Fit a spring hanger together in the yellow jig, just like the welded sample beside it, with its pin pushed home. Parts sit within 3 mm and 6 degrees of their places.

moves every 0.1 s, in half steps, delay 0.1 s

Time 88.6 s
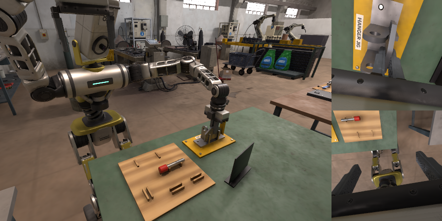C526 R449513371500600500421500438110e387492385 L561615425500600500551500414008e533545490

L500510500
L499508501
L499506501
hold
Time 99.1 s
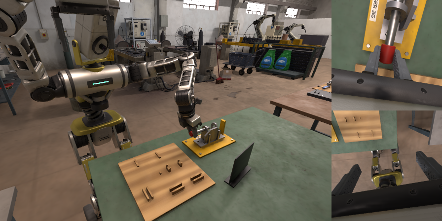C526 R449513371500600500421500438110e387492385 L536613417529594518551501414025e530538475

L519498512
L521498511
L515500508
L511498506
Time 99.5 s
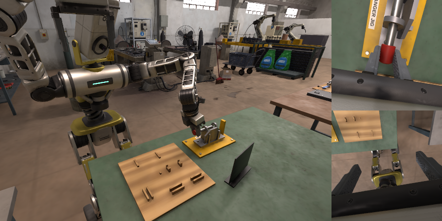C526 R449513371500600500421500438110e387492385 L540613420529594518551500414025e531539479

L505498503
hold
hold
L501500501
L504500504
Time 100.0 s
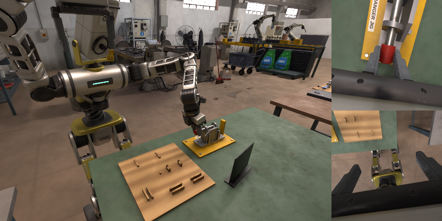C526 R449513371500600500421500438110e387492385 L541613420529594518551501414025e531539479

L507498505
L510498505
L510498505
L508498506
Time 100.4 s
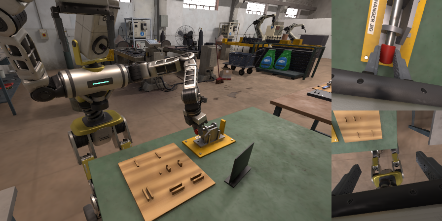C526 R449513371500600500421500438110e387492385 L543613421529594518551501414025e531539481

L507498505
L505500503
hold
hold
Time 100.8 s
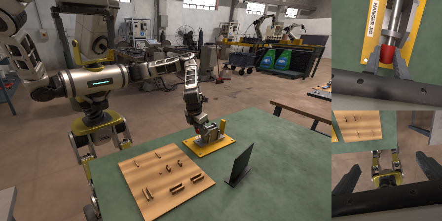C526 R449513371500600500421500438110e387492385 L544613422529594518551500414025e531539481

L500498500
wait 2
L501498501
L504498502
L505498503
L507500505
L507500505
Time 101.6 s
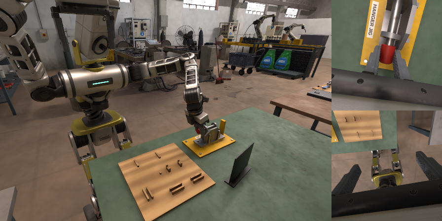C526 R449513371500600500421500438110e387492385 L545613423529594518551501414025e531539482

L507500505
L507500505e502508509
L508500506e504514510
L507498505
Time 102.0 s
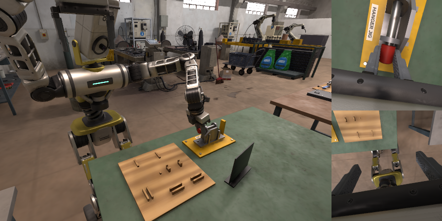C526 R449513371500600500421500438110e387492385 L546613424530594518551500414025e532540483

L503498503
hold
hold
L501500501500500500515
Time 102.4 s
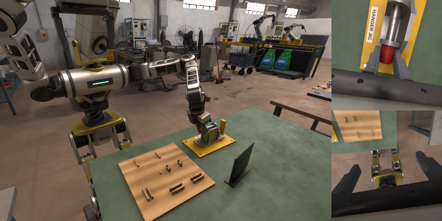C526 R449513371500600500421500438110e387492385 L547613424530594518551500414025e532541484

L501500501500500500508
L500500500
hold
hold
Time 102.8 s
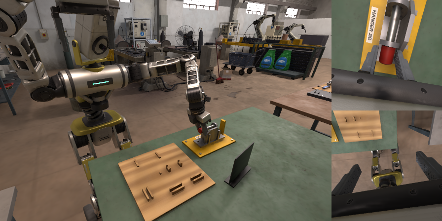C526 R449513371500600500421500438110e387492385 L547613424530594518551500414033e532541484

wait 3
L497496500
L496488498
L493476495
L490466492500500500511
L484462488
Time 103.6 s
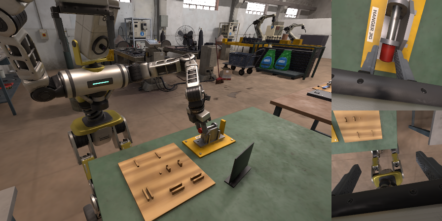C526 R449513371500600500421500438110e387492385 L546610424530594518551500414033e532540484

L477460486500500500522
L471462483
L468464483500500500515
L466464483
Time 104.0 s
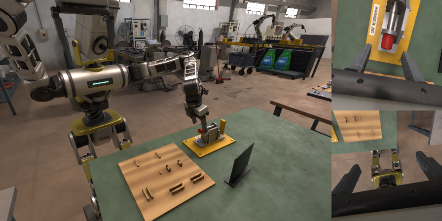C526 R449513371500600500421500438110e387492385 L542603421530594518551500414060e531537483

L466464483500500500512
L470468484
L475472485500500500504
L484480488e492482485
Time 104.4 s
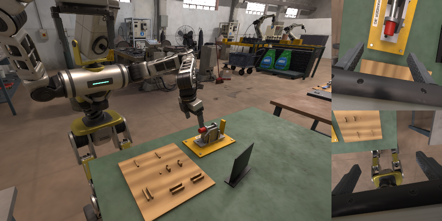C526 R449513371500600500421500438110e387492385 L534594417530594518550500414091e529533478

L489488491
hold
hold
hold
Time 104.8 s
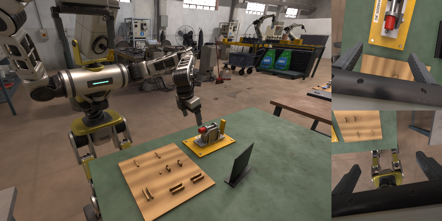C526 R449513371500600500421500438110e387492385 L532592415530594518550500414091e528531477

hold
hold
hold
hold
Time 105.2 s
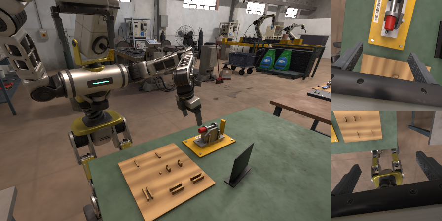C526 R449513371500600500421500438110e387492385 L532592415530594518550500414091e528531477

hold
hold
hold
hold
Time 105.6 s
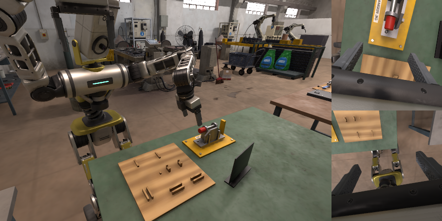C526 R449513371500600500421500438110e387492385 L532592415530594518550500414091e528531477

done
